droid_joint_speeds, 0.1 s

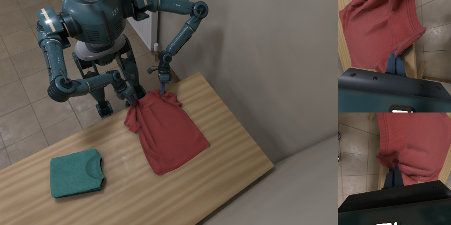R joints 90 15 -130 121 -151 59 16, 375 -8 844, 47 25 -85, 76 38 53, 3. L joints 77 61 -118 127 -156 41 -19, 393 172 846, 48 -33 -82, -75 34 -57, 3. Torso joints 428. Base. Camera 954 -241 2010, -33 29 -90, 53 85 8

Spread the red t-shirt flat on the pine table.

[-0.07, 0.05, 0.01, 0.04, -0.06, 0.15, 0.13, 1.00, -0.13, 0.04, 0.08, 0.05, -0.17, 0.14, 0.20, 0.99, 0.000, 0.000, 0.000, 0.00]
